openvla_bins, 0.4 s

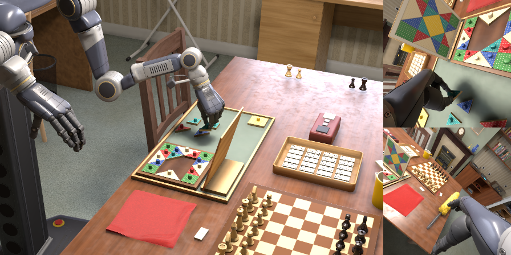R -306 23 1255, -2 86 51, 97 14 -20, 96, tips 15 -12 123, 21 106 124, 4 106 125, -13 107 122, -28 104 102. L 57 -14 1901, 3 69 72, -58 -58 57, 0, tips 15 -36 125, 16 -59 126, 7 -44 68, -10 -41 60, -22 -40 55. Base. Camera 1024, 2 -86 -51

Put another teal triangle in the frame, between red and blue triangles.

128 128 128 128 128 128 255 128 128 128 128 128 128 128 128 128 128 128 128 128 128 128 117 141 100 116 84 87 0 128 128 128 128 128 128 128 128 128 128 128 128 128 128 128 128 128 128
